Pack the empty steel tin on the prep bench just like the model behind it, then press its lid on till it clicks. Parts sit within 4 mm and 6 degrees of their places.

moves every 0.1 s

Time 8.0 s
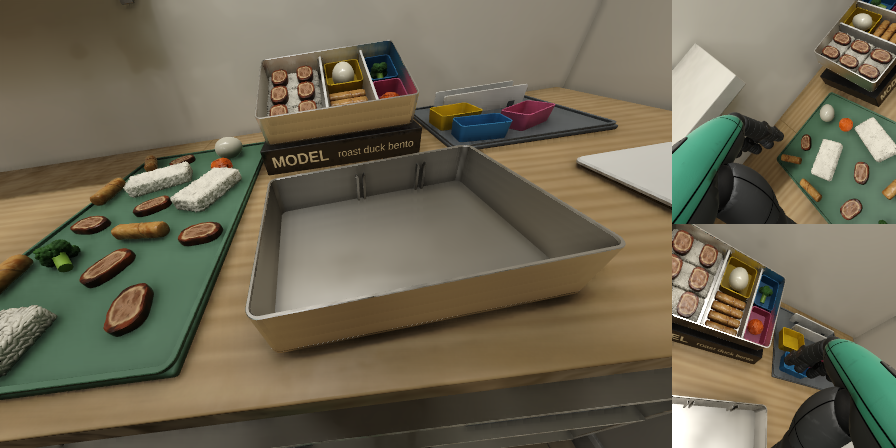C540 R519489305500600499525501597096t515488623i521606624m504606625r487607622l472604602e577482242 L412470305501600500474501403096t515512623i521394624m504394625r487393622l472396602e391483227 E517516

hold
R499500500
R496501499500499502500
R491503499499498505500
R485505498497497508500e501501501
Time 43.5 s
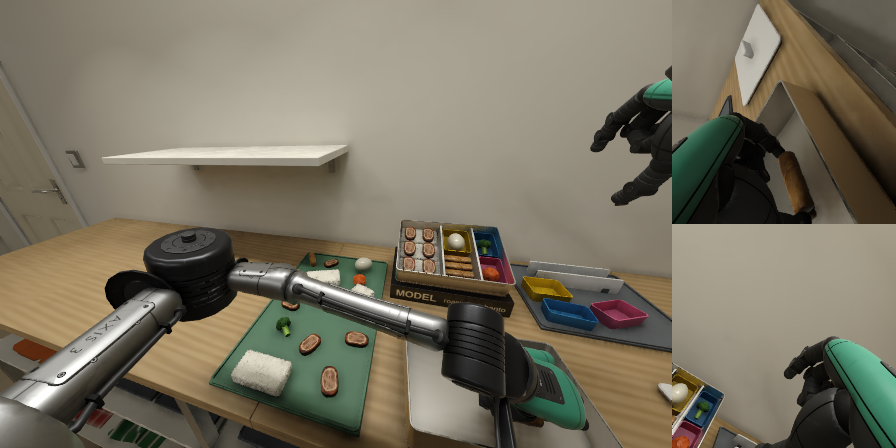C524 R585517320516581556523442578048t515504625i515590625m506543574r490540566l478539559e624540225 L561598297509592538402501521039t515490624i515416625m506456571r490460563l479460557e453544309 E517516

L500513500i500502500e500507500
L500505500t500499500i500501500
Lt500501500i500499500
Lt500502500i500498500
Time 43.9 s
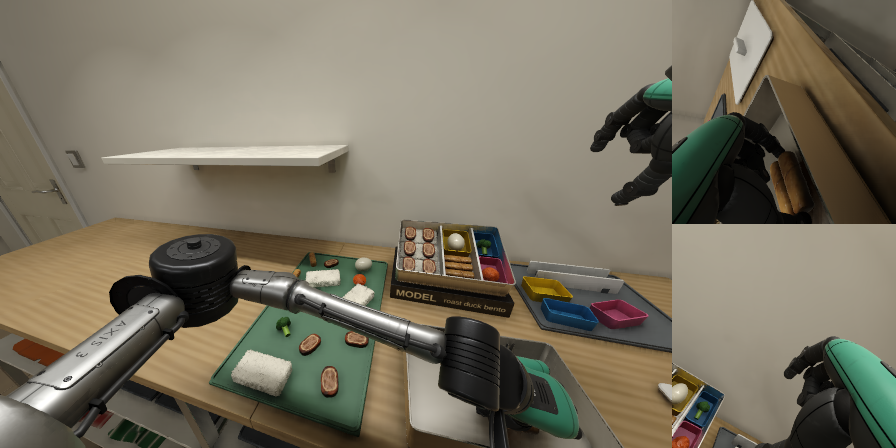C524 R585517320516581556523442578048t515504625i515590625m506543574r490540566l478539559e624540225 L561602297509592538402501521039t515490624i515415625m506456571r490460563l479460557e453546309 E517516

Lt500502500i500498500
Lt500503500i500497500
Lt500504500i500496500
Lt500504500m500500501r500500501
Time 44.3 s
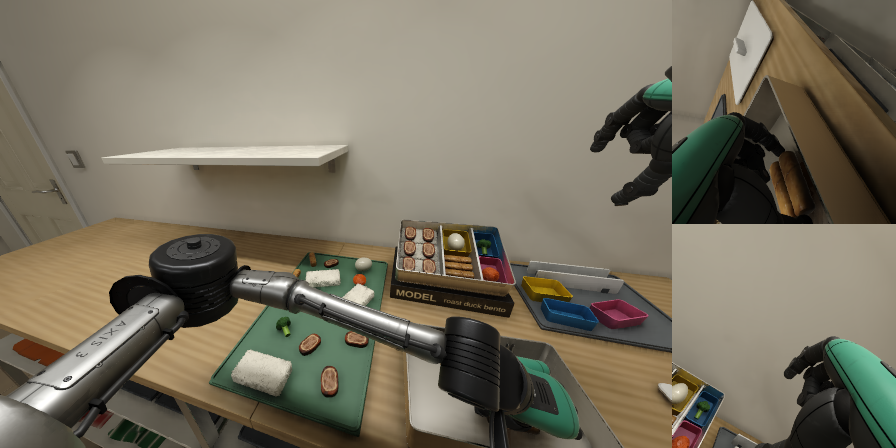C524 R585518320516581556523442578048t515504625i515590625m506543574r490540566l478539559e624540225 L561602297509592538402501521044t515493625i515412625m506456571r490460563l479460557e453546309 E517516

Lt500503500m500500502r500500502l500500501
L500500500t500502500m500500503l500500502
Lr500500502
hold
Lm500500501l500501501
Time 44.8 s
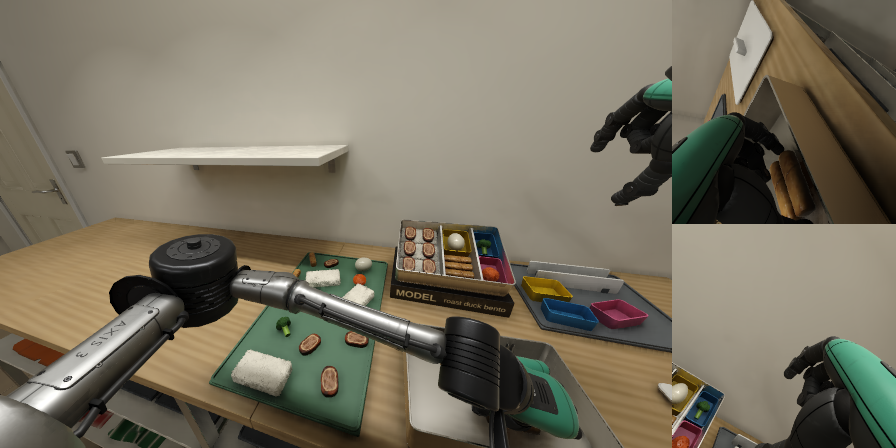C524 R585517320516581556523442578048t515504625i515590625m506543574r490540566l478539559e624540225 L561602297509592538402501521048t515496625i515410625m506456574r490460565l478461559e453546309 E517516

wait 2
L500493500
L500486500
L499477500
L499472500r500500501
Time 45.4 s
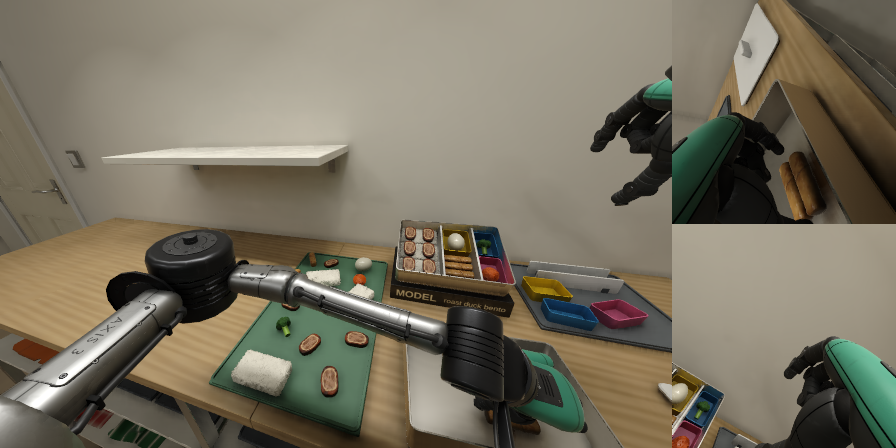C524 R585517320516581556523442578048t515504625i515590625m506543574r490540566l478539559e624540225 L561597297510592538402501521048t515496625i515410625m506456574r490460565l478461559e453544309 E517516

L499470500500499501500
L499472500t500503500i500498500
L494476505499496501500
L487481513498492501500t500502500i500498500e488487500
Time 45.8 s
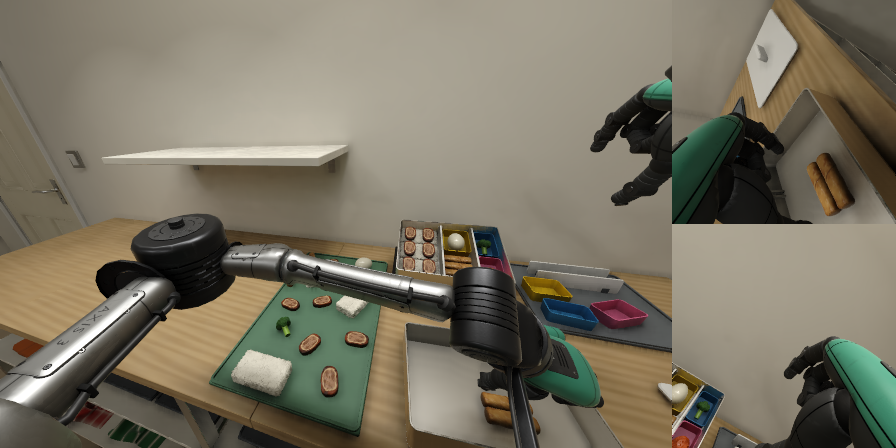C524 R585517320516581556523442578048t515504625i515590625m506543574r490540566l478539559e624540225 L559585297508592538402500519051t515498625i515409626m506456574r490460566l478461559e452538309 E517516

L477487523497487501500
L468492531496484501500
L461495537495482500500
L456498541495480500500
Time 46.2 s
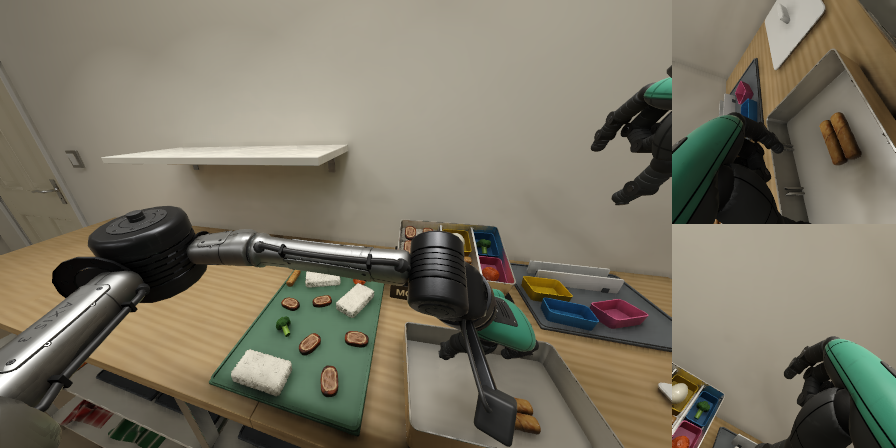C524 R585517320516581556523442578048t515504625i515590625m506543574r490540566l478539559e624540225 L547581309500594534400500498051t515499625i515408626m506456574r490460566l478461559e440536309 E517516

L454500543494479500500e459499493
L454500544494479499500
L454499544495479499500
L454501544495479499500
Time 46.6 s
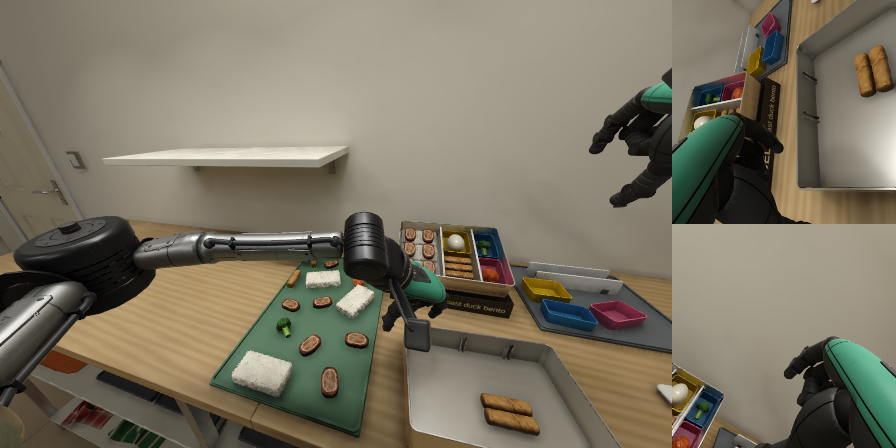C524 R585518320516581556523442578048t515504625i515590625m506543574r490540566l478539559e624540225 L528582326493597524405501468051t515499625i515408626m506456574r490460566l478461559e424538306 E517516

L454500545495479498500
L454500545495478498500
L453500544495478498500e476499488
L454500543496479497500
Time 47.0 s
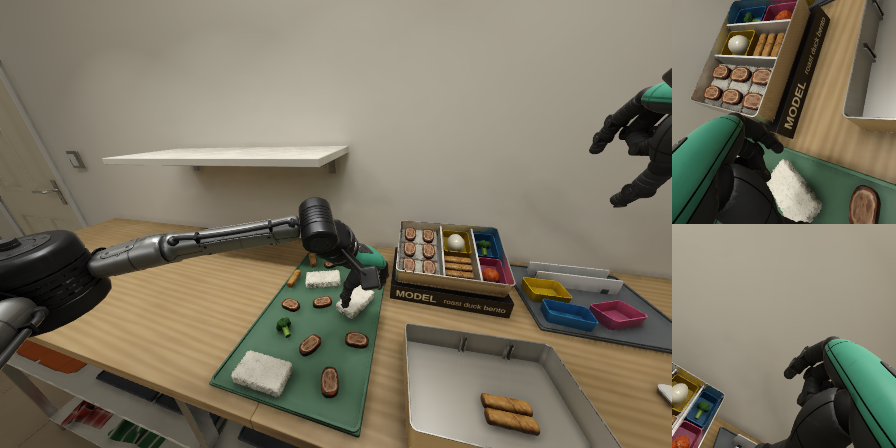C524 R585518320516581556523442578048t515504625i515590625m506543574r490540566l478539559e624540224 L508582344490599514419500441051t515499625i515408626m506456574r490460566l478461559e412539301 E517516

L453499543496479497500
L453500544496479497500
L453500544497479496500
L453500543497479496500
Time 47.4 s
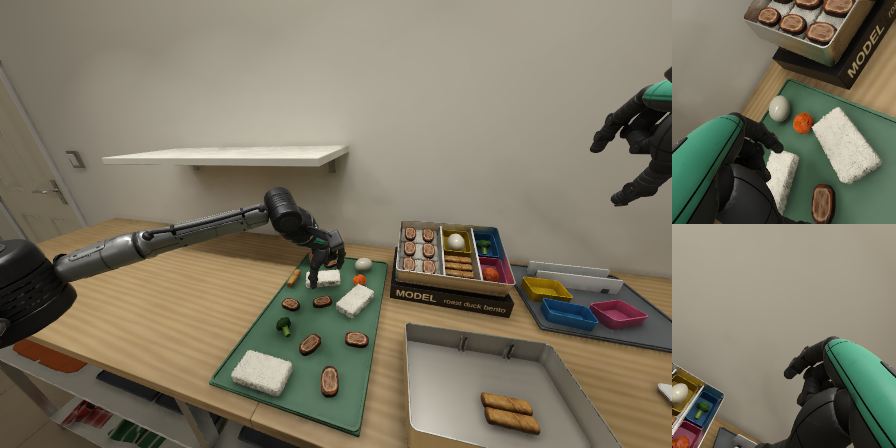C524 R585518320516581556523442578048t515504625i515590625m506543574r490540566l478539559e624540224 L488582361492600505440500420051t515499625i515408626m506456574r490460566l478461559e405540296 E517516

L454500543498479496500e493499495
L455501541498480496500e496498497
L460504537499482496500
L466506530499485496500
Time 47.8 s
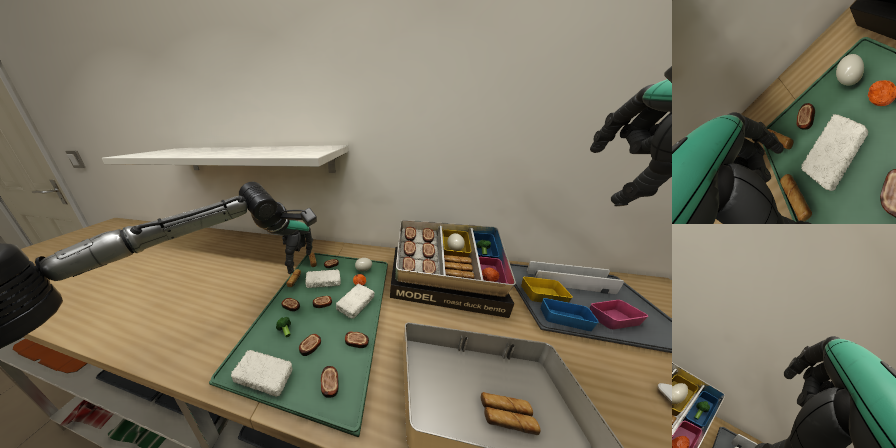C524 R585518320516581556523442578048t515504625i515590625m506543574r490540566l478539559e624540224 L470583378498600500465500406051t515499625i515408626m506456574r490460566l478461559e403540295 E517516

L476511521499488497500
L485512513500491498500
L494509506
hold
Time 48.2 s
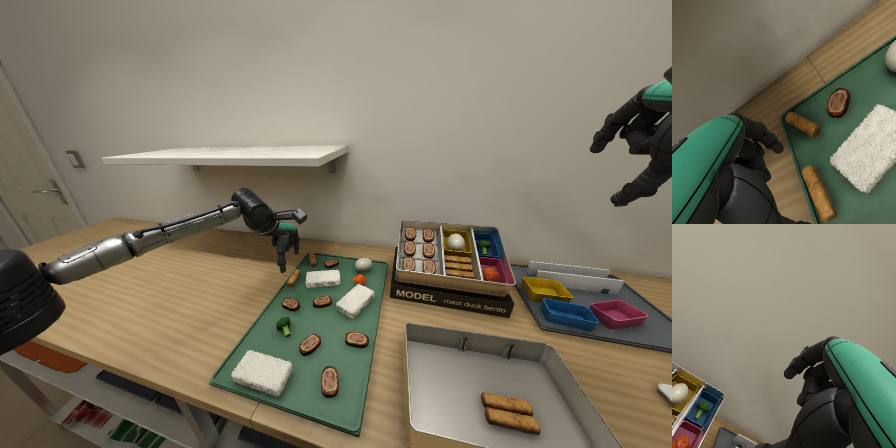C524 R585518320516581556523442578048t515504625i515590625m506543574r490540566l478539559e624540224 L463587384502600500478500402051t515499625i515408626m506456574r490460566l478461559e403542295 E517516

hold
L500499499500500500500
E498502
E483518
E459543
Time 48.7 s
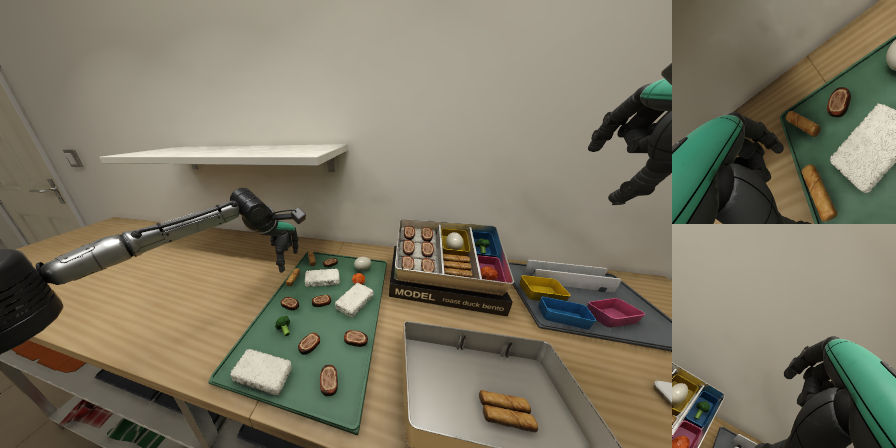C525 R583517321515581556522442578048t515504625i515590625m506543574r490540566l478539559e624540226 L461587384502600500479500402051t515499625i515408626m506456574r490460566l478461559e402542294 E516517

E438565
L500500500 E433570
E450552
hold
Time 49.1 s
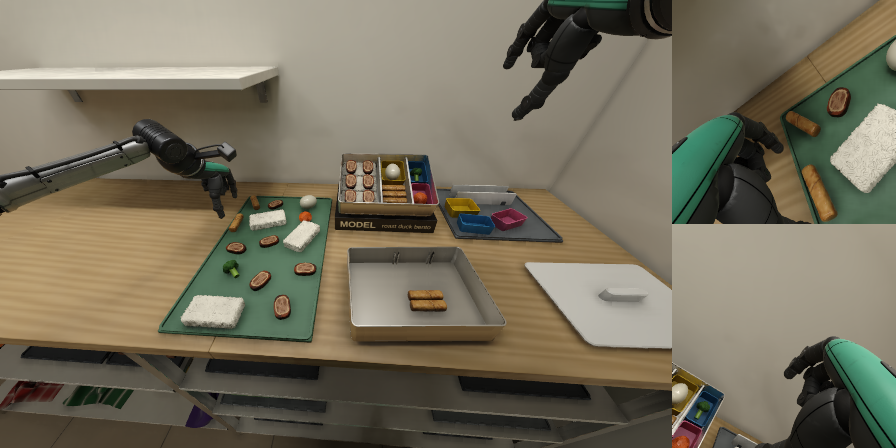C540 R558511339501581558502442581048t515504625i515590625m506543574r490540566l478539559e620533257 L424580371502600500503500400051t515499625i515408626m506456574r490460566l478461559e388535269 E502532

hold
hold
hold
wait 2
L502506500501499500500
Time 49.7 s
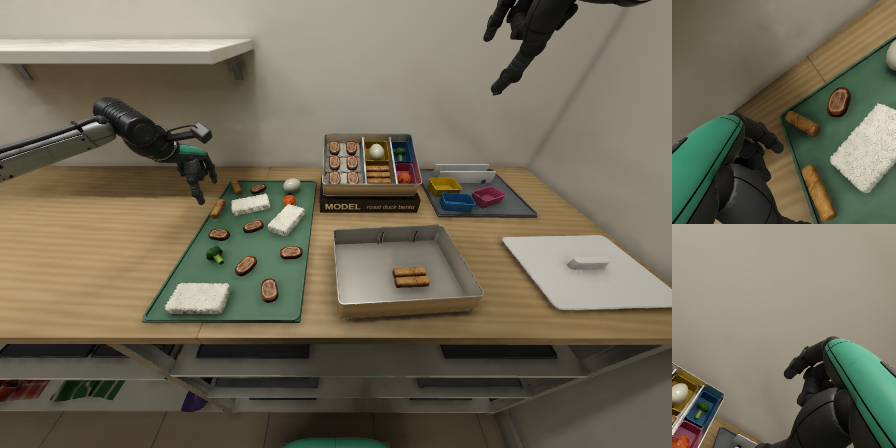C543 R553510342499581558499442581048t515504625i515590625m506543574r490540566l478539559e619532262 L418579368502600500507500400051t515499625i515408626m506456574r490460566l478461559e386534265 E500534

L504513499
L503519499
L501520500
L500522500
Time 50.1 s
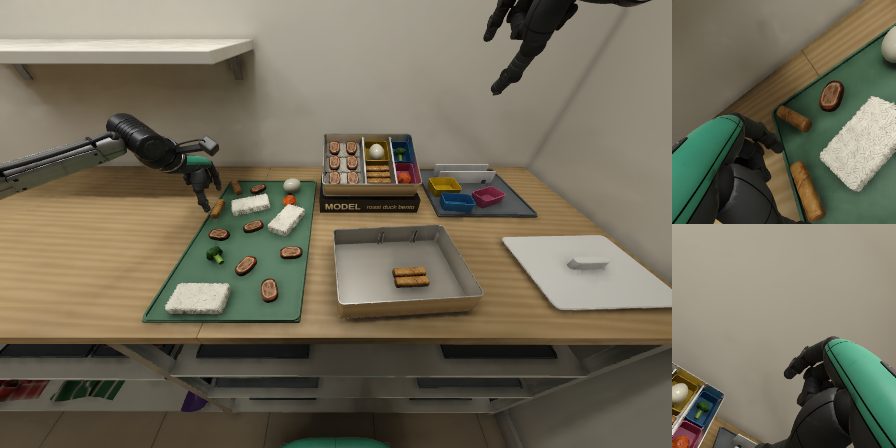C542 R553510342499581558499442581048t515504625i515590625m506543574r490540566l478539559e619532262 L419586368501600501508501400051t515499625i515408626m506456574r490460566l478461559e386537265 E500534

L500520500
L500516500
L500510500
L500505499
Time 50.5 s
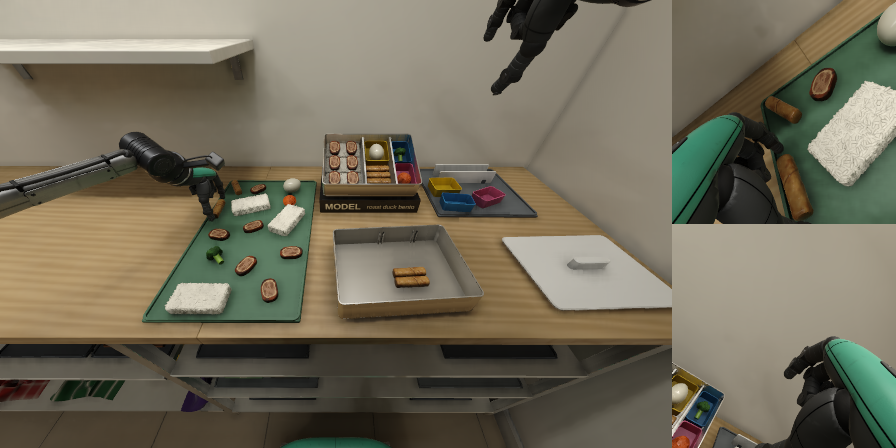C543 R553510342499581558499442581048t515504625i515590625m506543574r490540566l478539559e619532262 L419593368501600501508501400051t515499625i515408626m506456574r490460566l478461559e387539265 E500534

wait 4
Lt500498500i500502500
L500500500t500496500i500504500
Li500504500
Lt500496500i500504500
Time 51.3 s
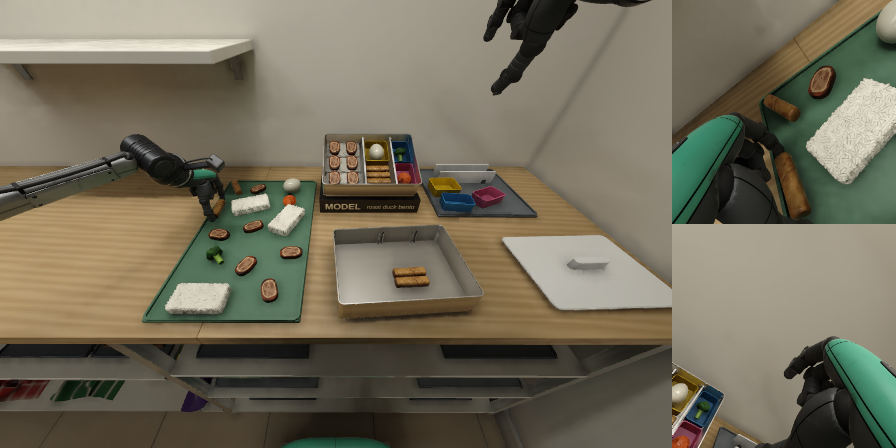C543 R553510342499581558499442581048t515504625i515590625m506543574r490540566l478539559e619532262 L419594368501600501508501400046t515495625i515412625m506456574r490460566l478461559e387539265 E500534

Lt500496500i500504500
Lt500496500i500504500
Lt500496500i500505500
Lt500498500i500502500r500500499
Lm500500498r500500498l501500499
Lt500497500i500502500m500500497r500500497l501499498
hold
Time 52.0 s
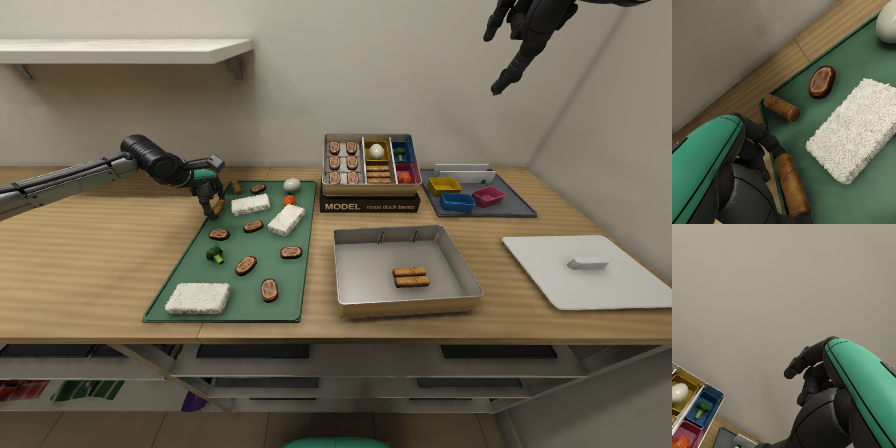C543 R553510342499581558499442581048t515504625i515590625m506543574r490540566l478539559e619532262 L419594368501600501508501400042t515492624i515415625m506456572r490460564l479460558e387539265 E500534

Li500503500m500500498l500499498
Lr500500499l500500499
L500498500e500496500
L500493500
L500487500
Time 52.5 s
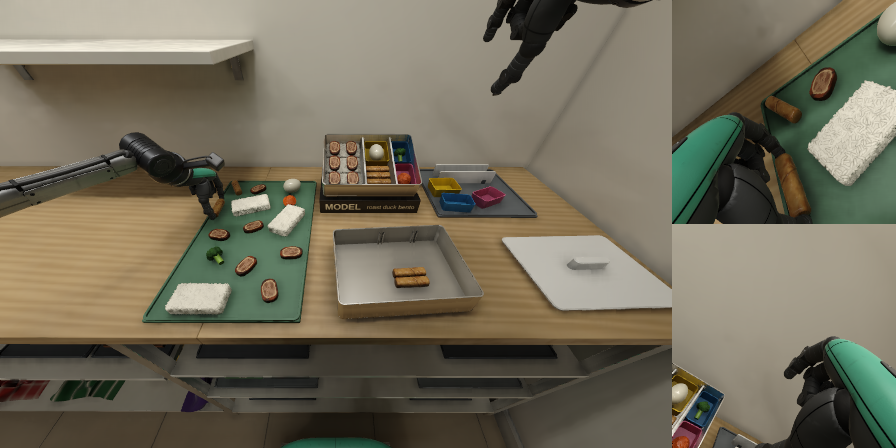C542 R553510342499581558499442581048t515504625i515590625m506543574r490540566l478539559e619532262 L419592368501600501508501400041t515492624i515415625m506456571r490460563l479460557e387538265 E500534

L500479500
L500473500
L500472500
L501474499499501500500
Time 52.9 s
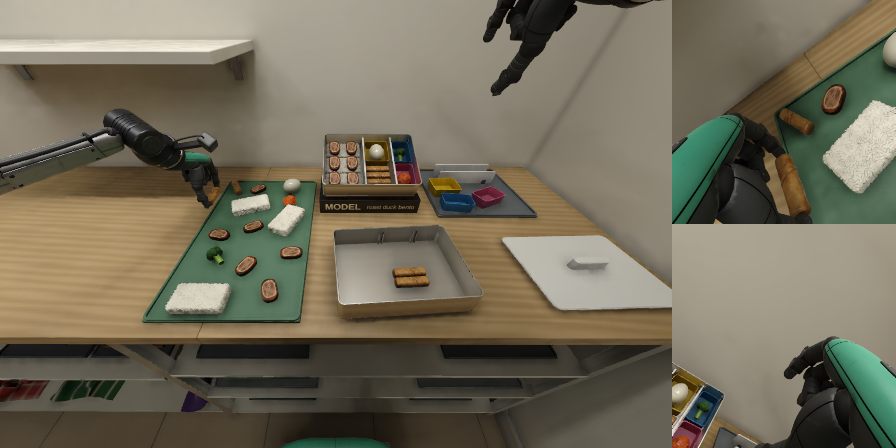C542 R553510342499581558499442581048t515504625i515590625m506543574r490540566l478539559e619532262 L419582368501600501508501400041t515492624i515416625m506456571r490460563l479460557e386536265 E500534

L508477496499504500500
L517481492499508500500
L529486485500512500500
L540491478500515500500i501503500e497495496
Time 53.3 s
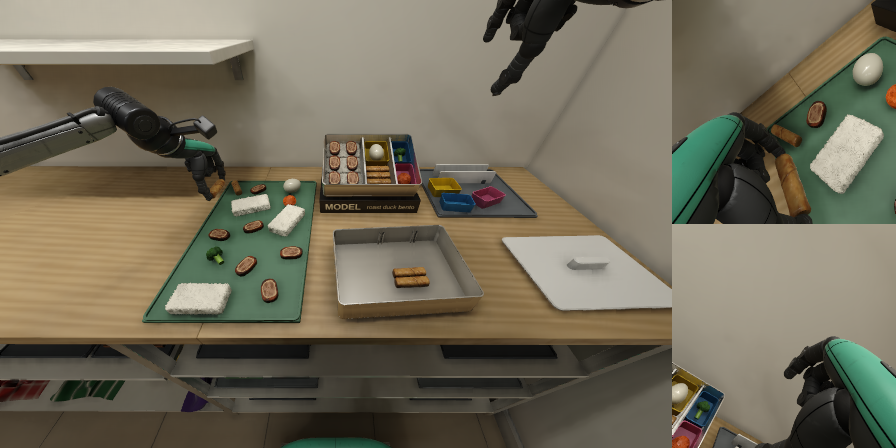C542 R553510342499581558499442581048t515504625i515590625m506543574r490540566l478539559e619532262 L428575364502600500495500400041t515492624i515416625m506456571r491460563l479460557e386534265 E500534

L550496473500518500500e498495497
L555498470500521500500t500497500
L557499469500522500500i500502500
L557500469499521500500
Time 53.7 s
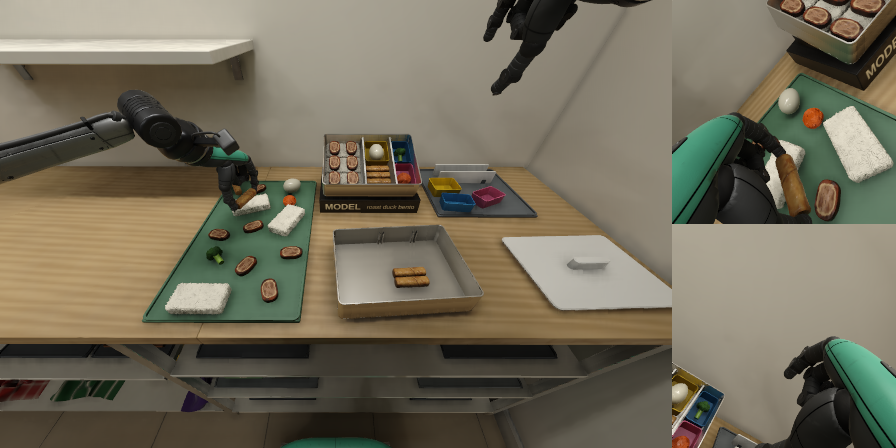C542 R553510342499581558499442581048t515504625i515590625m506543574r490540566l478539559e619532262 L450574352501600500467501406040t515491624i515416625m506456571r491460563l479460557e386533265 E500534

L558500469499521499500i500503500
L558500469499521499500e509500512
L557500469500521500500e511498514
L557499469500521500500e516498518
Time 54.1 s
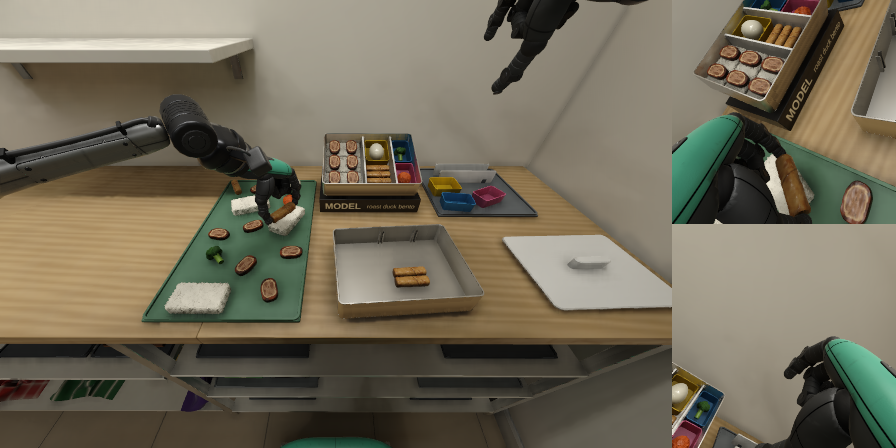C543 R553510342499581558499442581048t515504625i515590625m506543574r490540566l478539559e619532262 L474574340501600500440500420040t515491624i515417625m506456571r491460563l479460557e390532270 E500534

L557500469500521499500e520498520
L557499469500522499500
L556500470500522500500
L557500469499521500500
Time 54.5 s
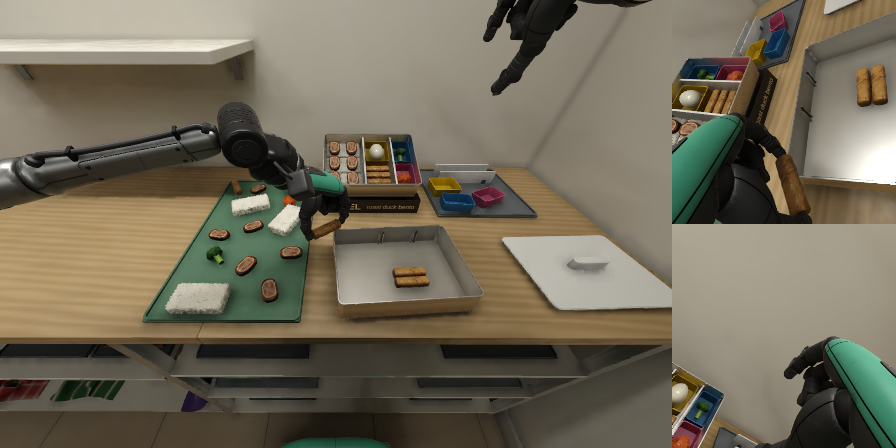C542 R553510342499581558499442581048t515504625i515590625m506543574r490540566l478539559e619532262 L498574327500600500419500442040t515491624i515417625m506456571r491460563l479460557e399532279 E500534

L557500470499521500500
L557499470500521499500e537500523
L556500470500521499500e539499521
L554501470500520499500
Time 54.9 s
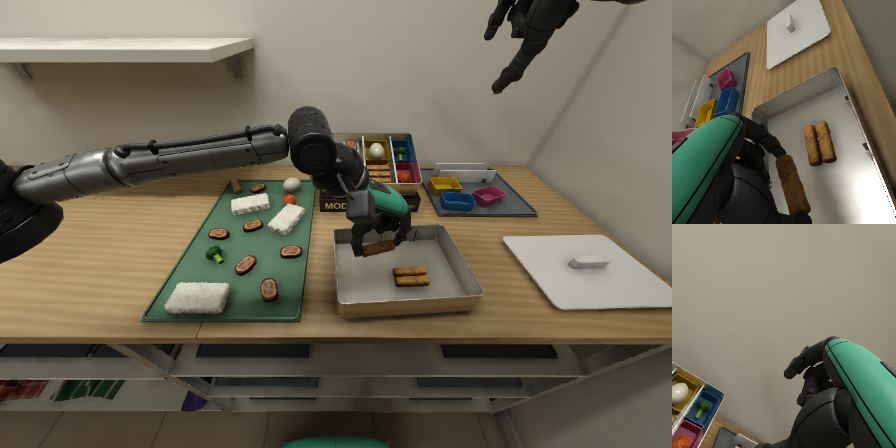C543 R553510342499581558499442581048t515504625i515590625m506543574r490540566l478539559e619532262 L522574315500600499405500469040t515491624i515417625m506456571r491460563l479460557e415532288 E500534

L548502474500518499500
L541506478500515499500t501497500
L529510484500512499500
L518512490500509500500
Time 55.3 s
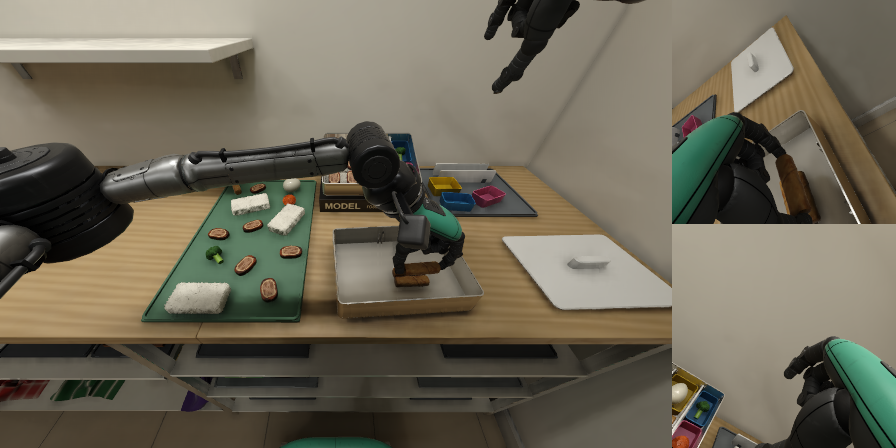C543 R553510342499581558499442581048t515504625i515590625m506543574r490540566l478539559e618532262 L537577307500600499401500489039t516491624i515417625m506456571r490460563l479460557e429535294 E500534

L508508496
hold
L500500499500500499500
hold
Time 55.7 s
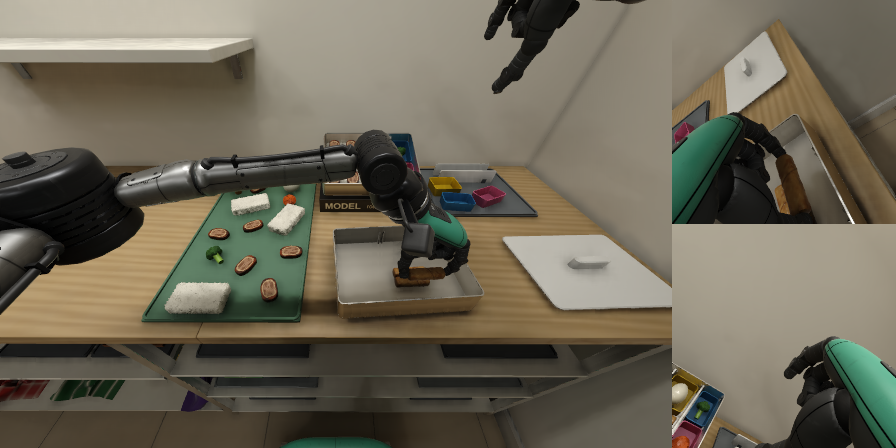C543 R553510342499581558499442581048t515504625i515590625m506543574r490540566l478539559e619532262 L538579306501600498400501491039t516491624i515417625m506456571r491460563l479460557e432536294 E500534

L499501500
L498504501
L498508501500500499500
L499516501
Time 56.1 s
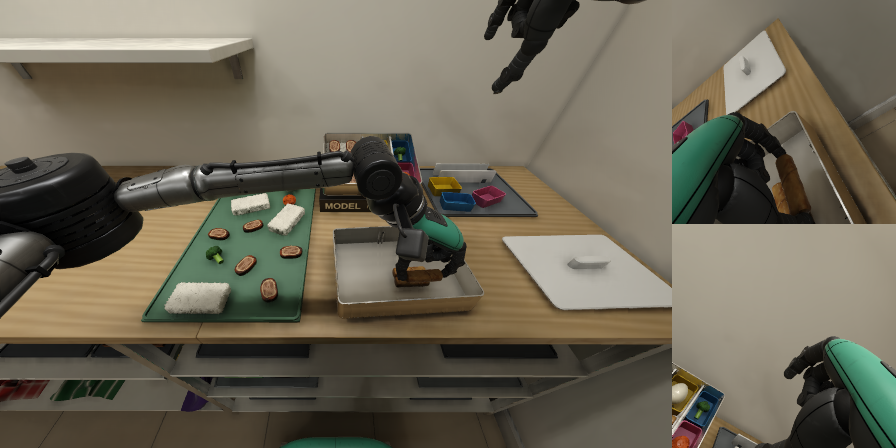C543 R553510342499581558499442581048t515504625i515590625m506543574r490540566l478539559e619532262 L538581307502600499400501491039t516491624i515417625m506456571r491460563l479460557e431538294 E500534

L499522500e498507499
L500526500
L500524500
L500520500
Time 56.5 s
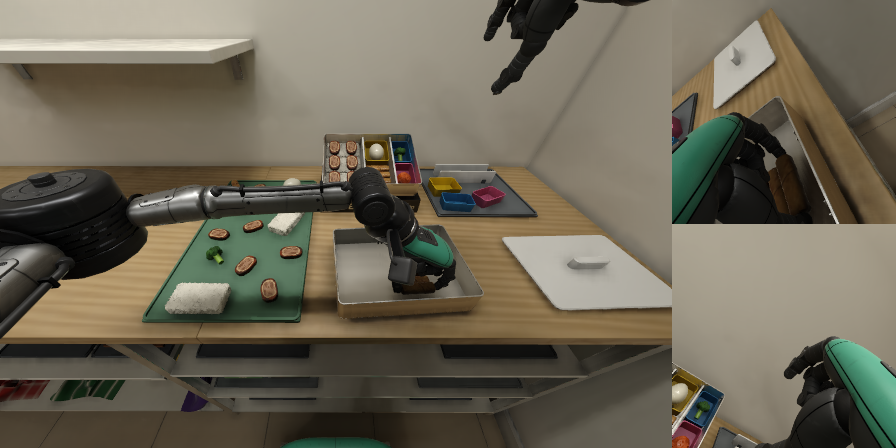C543 R553510342499581558499442581048t515504625i515590625m506543574r490540566l478539559e619532262 L538592307502600498400501491039t516491624i515417625m506456571r490460563l479460557e430542294 E500534

L500513500
L500506500t500499500i500501500
Lt500501500i500499500
Lt500502500i500498500
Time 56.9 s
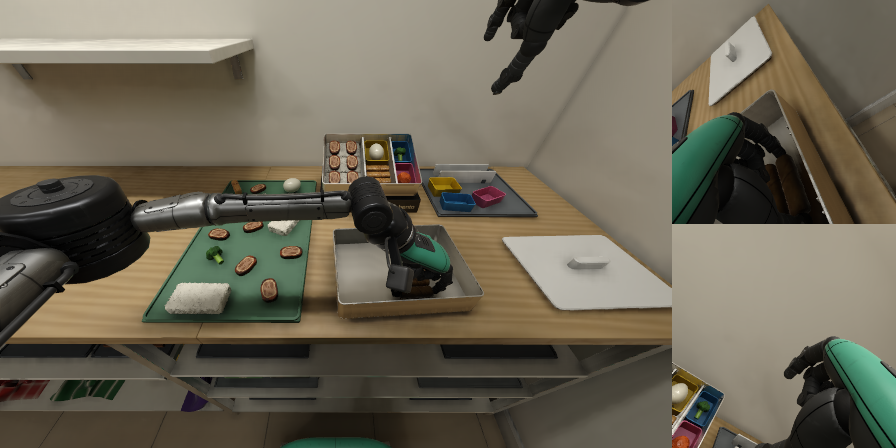C543 R553510342499581558499442581048t515504625i515590625m506543574r490540566l478539559e619532262 L538594307502600499400501491040t516491624i515416625m506456571r491460563l479460557e431543293 E500534

Lt500502500i500498500
Lt500503500i500497500
Lt500505500i500495500m500500501r500500501
Lm500500502r500500502l500500502
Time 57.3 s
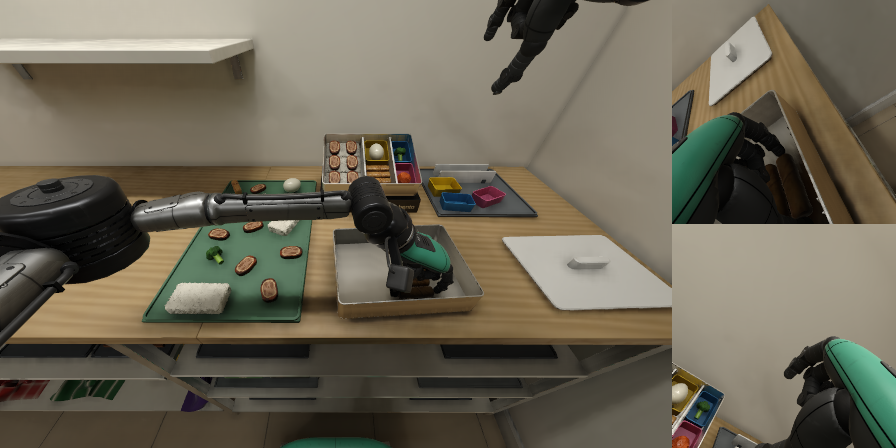C543 R553510342499581558499442581048t515504625i515590625m506543574r490540566l478539559e619532262 L538594307502600499400501491046t516495624i515412625m506456571r491460563l479460557e431543293 E500534

Lt500502500m500500503
Lr500500502
hold
Lm500500501l500501501
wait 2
L500494500
L499487500
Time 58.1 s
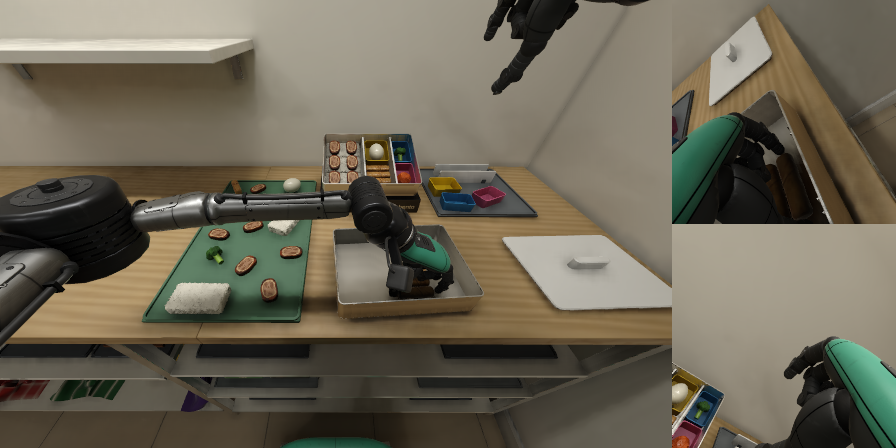C543 R553510342499581558499442581048t515504625i515590625m506543574r490540566l478539559e619532262 L538593307502600499400501491048t516497624i515410625m506456574r491460566l478461560e430543293 E500534

L499478499500500501500
L499472499
L500470499500500501500
L499474501500499501500t500502500i500498500e501484501
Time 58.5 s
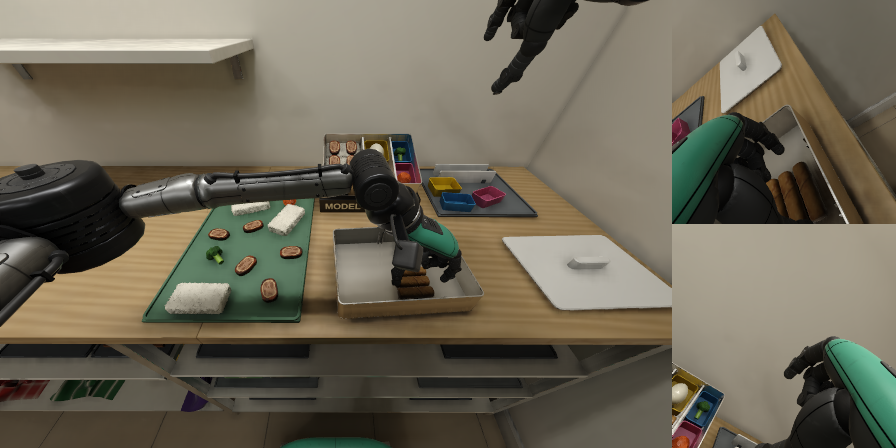C543 R553510342499581558499442581048t515504625i515590625m506543574r490540566l478539559e619532262 L538583307501600499400501491048t516497624i515410625m506456574r491460566l478461560e431539294 E500534

L491484507500495501500
L481493514499491500500i500498500
L471499522498486500500
L463499528498482500500
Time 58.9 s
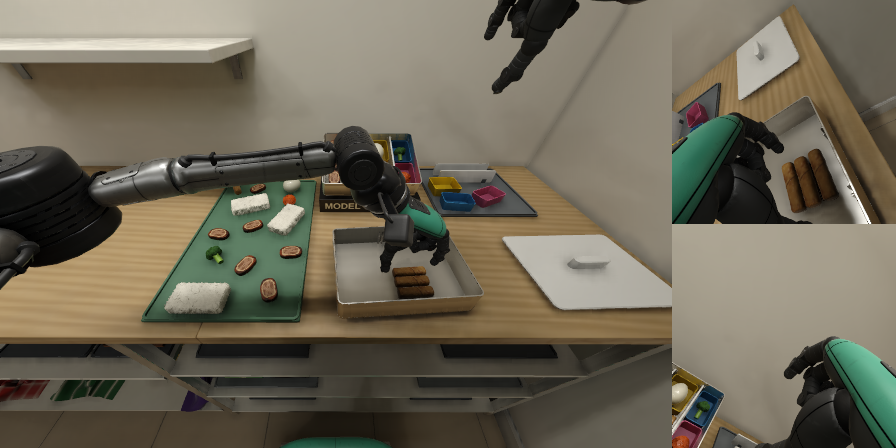C543 R553510342499581558499442581048t515504625i515590625m506543574r490540566l478539559e618532262 L531579312500600497402500479051t516498624i515408625m506456574r491460566l478461560e425535292 E500534

L457500533498478499500
L452499536498476499500e465496485
L450500537498476499500e468495484
L450499538498475499500e470496483
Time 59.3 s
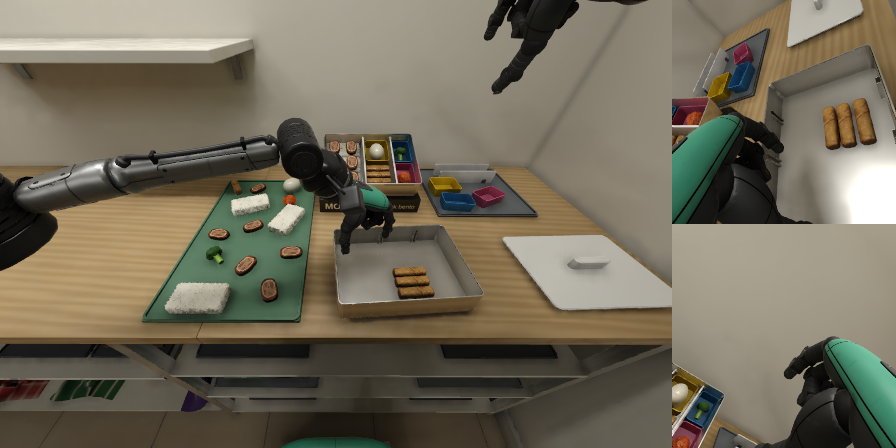C543 R553510342499581558499442581048t515504625i515590625m506543574r490540566l478539559e619532262 L512579326503600495414500449051t516498624i515408625m506456574r491460566l478461560e410535286 E500534

L450500538498475499500e474499484
L450499539498475499500e477499485
L450499539498475498500e480499486
L450499538499475498500e483499487
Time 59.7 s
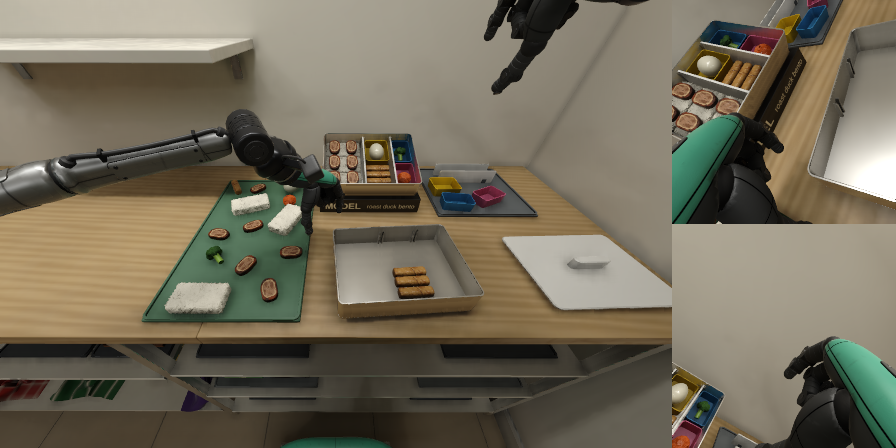C543 R553510342499581558499442581048t515504625i515590625m506543574r490540566l478539559e619532262 L491578341508599494438500422051t516498624i515408625m506456574r491460566l478461560e401534280 E500534

L450500538499475499500e487499489
L450500537499475499500e490499491
L450500537499475498500e492500493
L449500537499475498500e494500495
